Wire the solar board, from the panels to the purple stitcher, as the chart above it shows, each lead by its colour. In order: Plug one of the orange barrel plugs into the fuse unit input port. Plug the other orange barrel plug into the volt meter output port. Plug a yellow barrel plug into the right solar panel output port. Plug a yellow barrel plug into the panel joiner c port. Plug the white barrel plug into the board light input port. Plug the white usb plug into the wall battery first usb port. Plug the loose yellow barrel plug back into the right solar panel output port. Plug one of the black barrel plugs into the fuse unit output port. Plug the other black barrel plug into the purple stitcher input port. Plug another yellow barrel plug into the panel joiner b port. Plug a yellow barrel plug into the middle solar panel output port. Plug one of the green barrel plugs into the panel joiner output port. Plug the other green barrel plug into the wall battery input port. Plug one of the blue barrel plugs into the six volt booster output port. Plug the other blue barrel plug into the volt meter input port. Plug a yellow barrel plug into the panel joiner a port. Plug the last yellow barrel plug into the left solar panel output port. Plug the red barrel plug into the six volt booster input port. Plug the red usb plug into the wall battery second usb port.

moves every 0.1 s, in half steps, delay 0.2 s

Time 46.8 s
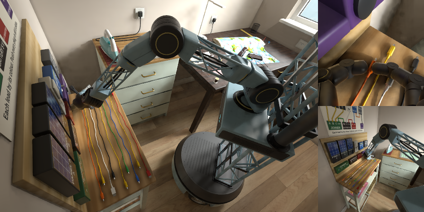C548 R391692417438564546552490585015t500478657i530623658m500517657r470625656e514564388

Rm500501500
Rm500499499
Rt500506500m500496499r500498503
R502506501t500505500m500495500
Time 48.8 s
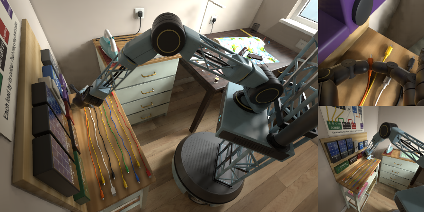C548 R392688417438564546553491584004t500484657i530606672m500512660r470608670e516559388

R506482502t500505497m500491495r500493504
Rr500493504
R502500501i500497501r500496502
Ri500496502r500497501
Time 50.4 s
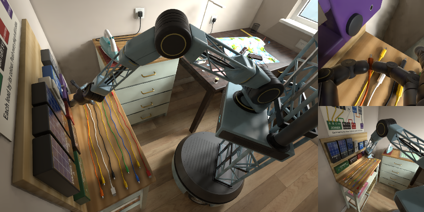C548 R394683418438564545553492585004t500484657i530595676m500512660r470594677e518557373

R503494503e504502469
R507486504498496499500e506488490
R518476510494492495500e515466510
R529464512491486492500e524446524
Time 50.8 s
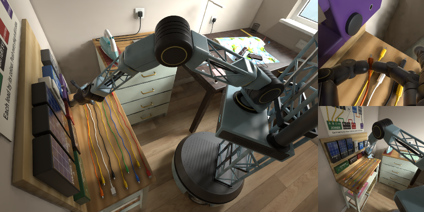C548 R394682418438564545552492585004t500484657i530595676m500512660r470594677e519557367

R535450515488480489500t500506497m500489494
R538440517484474488500
R535436517481470489500t500507496m500487492e539422565
R531438513481468489500t500509495m500486491e537434567
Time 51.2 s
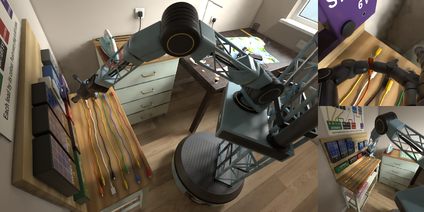C548 R399675420437570535544494590004t500484657i530595676m500512660r470594677e523548371

R521440510479468490500t500510494m500484489e532452557
R511442502478466492500t500512493m500482488e525466551
R506440500478466494500t500513492m500480486
R503440500479466497500
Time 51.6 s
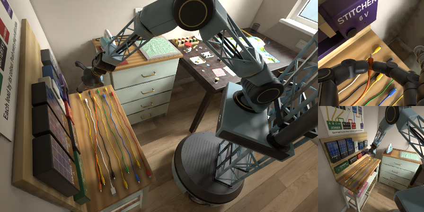C548 R405662422438577512523504597004t500484658i530595676m500512660r470594677e531533384

R498438499479466500500t500514492m500478486
R500440500479466500500
R498440499477466502500
R498440499478466504500
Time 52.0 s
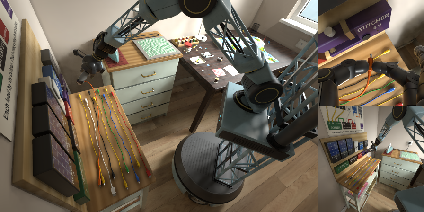C548 R406650421440579485499518598004t500484658i530595676m500512660r470594677e535528396

R498442499477468509500
R498444499478470510500
R497450497478472510500
R490460494481474510500
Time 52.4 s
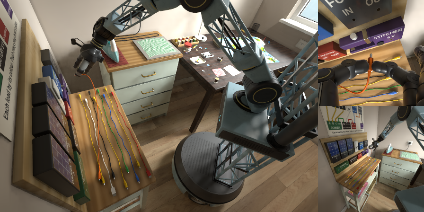C548 R406636420445572457473533590004t500484658i530595676m500511660r470594677e537529410

R485474493485480508500
R484484491489488506500
R485494493492494503500
R487500494t500513492i500499500m500481488
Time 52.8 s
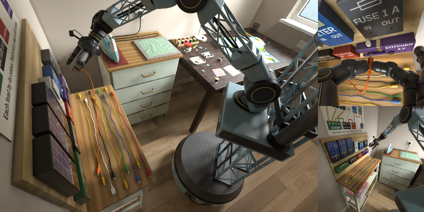C548 R404628418449564442458540581004t500484659i530595676m500511660r470594677e535533416

R491506495t500510494i500497501m500486492r500498500
Rt500507495m500490494
Ri500499500r500499500
Ri500501500r500501500
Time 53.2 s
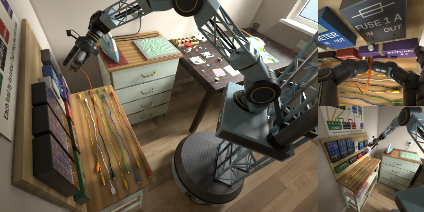C548 R402628417450561439455542579004t500484659i530594676m500511660r470594677e533537418

Rt500507496r500502500
hold
hold
hold
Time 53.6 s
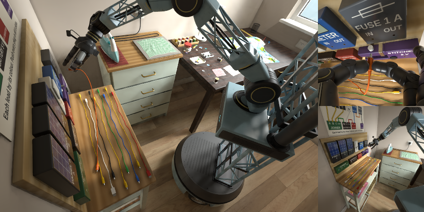C548 R402628417450561439455542579004t500484658i530594677m500512661r470594677e533537418

R494500498501498498500
R488500495503496497500
R478502489505496491500
R472502486506496490500
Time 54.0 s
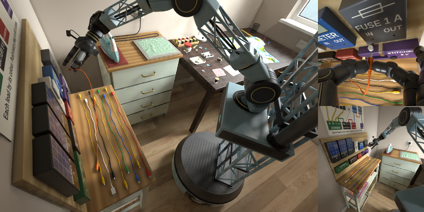C548 R401628417450561438455542579004t500484658i530594677m500512661r470594677e533537418

R469504484506494490500
R472504486505496491500
R478502489504498493500
R485500493
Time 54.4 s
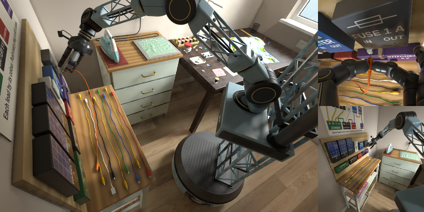C548 R395629414458568439455542578004t500484658i530594677m500512661r470594677e526546414

R487498494
R488500495
R493500496t500508495i500501500m500489493
R494500498r500500499
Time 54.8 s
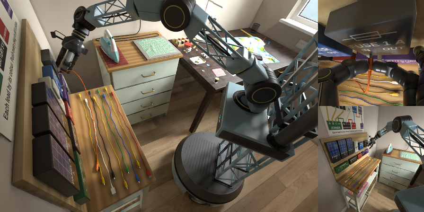C548 R392629412460569440455542579004t500484658i530594677m500512661r470594677e523550414

Rt500509495m500486492
Rt500510494m500484491
Rt500511493m500482489r500501500
Rt500513492m500480487
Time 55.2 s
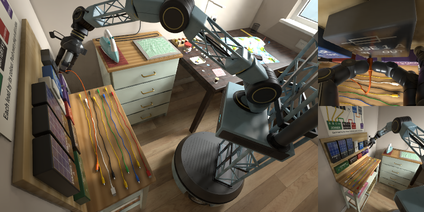C548 R391629412460569440455542579004t500484658i530595677m500512661r470594676e523550414

Rt500514491m500479486
Rt500513492m500480487
R498500499t500506497m500491495
R500500500t500499500m500499500
R502502501m500501500
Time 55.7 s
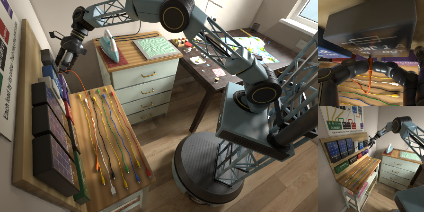C548 R391629412460569440455542579004t500484658i530595677m500512661r470595676e523550414

R503504500499502502500t500499500
R504506495499504502500t500498500m500502500
R505510494499506504500t500497500m500503500
R507512495499504504500t500494500i500505497m500507500r500506497
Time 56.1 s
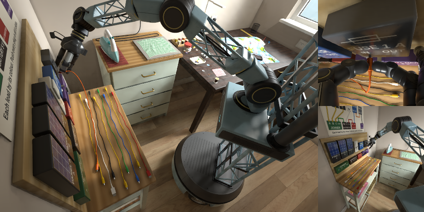C548 R391630412459569440456543579006t500483658i530595677m500512661r470595676e524549413

R505508497499504502500t500494500i500516491m500508499r500517491
Ri500522486r500523486
R501500498t500499500i500519488m500502500
Ri500514490r500513490
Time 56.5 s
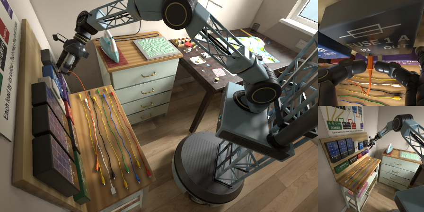C548 R392632411456567441458543580018t500478658i530604672m500519660r470605671e525546413

Rt500501500i500509493r500509493
Rt500502500i500505495m500499500r500507494
Rt500505500i500503497m500496500
Rm500495500
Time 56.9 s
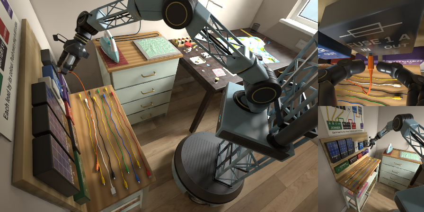C548 R392632411456567441458543580019t500478658i530622660m500520660r470621660e525546413

Rt500504500m500495500r500502498
Rt500504500m500495500
Rt500500499m500495500
Rt500501498i500499501m500495497r500503498
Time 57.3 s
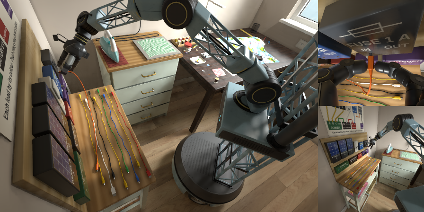C548 R392632411456567441458543580011t500482658i530624657m500516660r470621660e525546413

Rt500506495i500494505m500488492r500499501
Rt500512493i500493506m500482488r500495504
Rt500512493i500492506m500481488r500492506
R500498500t500512494i500492506m500481489r500492506
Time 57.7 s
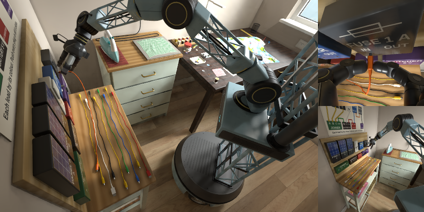C548 R392632411456567441458543580007t500483657i530621660m500513659r470622659e525547413

R496498499t500512494i500492506r500492506
R493500496i500492505r500492505
R491500495i500492505r500492505
R490500494i500492505r500492505
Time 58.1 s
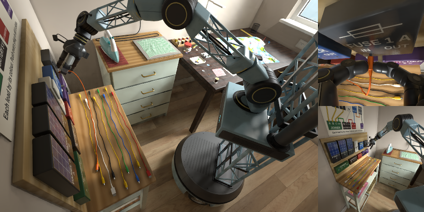C548 R392632411456567441458543580005t500484656i530612667m500512659r470612667e525547413

R487502491i500492505r500492505
R485502490i500492505r500492504
R488502492i500493504r500495502
hold
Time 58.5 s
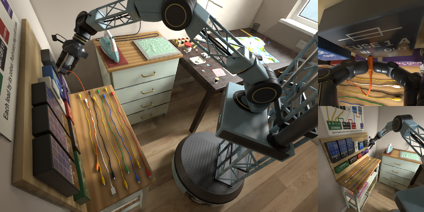C548 R391632410456567441458542580005t500484656i530604672m500512659r470604672e524548413

R494500498i500498501r500496502
R500498500
R502498501
R503498503
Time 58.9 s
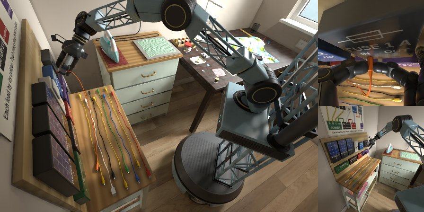C548 R391632410456567441458542580005t500484656i530597676m500512658r470598675e524548413

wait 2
Rt500507496m500487493
R500500500t500502499m500496498
Rt500499500m500499500
R502498501m500501500
R506496502t500499500
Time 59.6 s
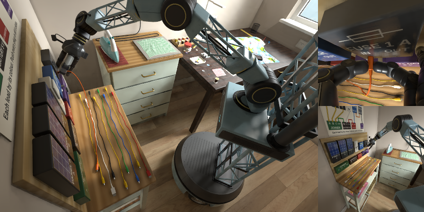C548 R391632410456567441458543580006t500484657i530597676m500513659r470595677e524548412

R513494506m500501499
R527486515t500496499m500503499
R538480520t500494500i500511494m500505499r500512493
R548468524t500496501i500516490m500505501r500517491
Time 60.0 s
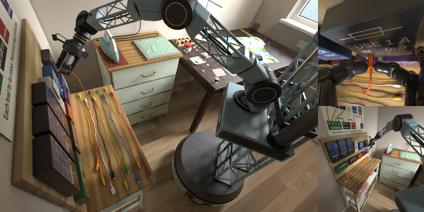C548 R393631411456567441458543580010t500482657i530597676m500515660r470595677e527544413

R550460525500500500500i500520487m500503501r500520487
R541462523i500515489r500516489
R528474516i500512491r500513490
R515490507i500507494r500509493
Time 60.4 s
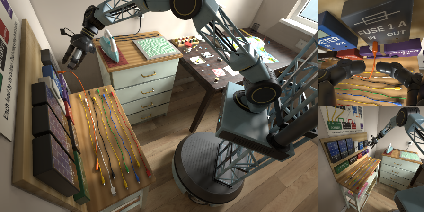C548 R403624416455567441458542580019t500477657i530615665m500520660r470612666e534534414

R504496501500498500500i500504496r500505496
Ri500501499r500503498
Ri500505496
R503500500t500499500i500505496m500502500
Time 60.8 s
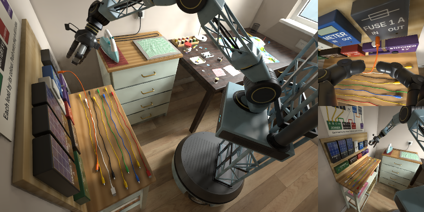C548 R406621418455567441457542580019t500477658i530621661m500520660r470623658e535533414

R511502502498502499500
R523504504498502496500r500501499
R540506506498504493500t500499500r500502498
R556510506495506490500
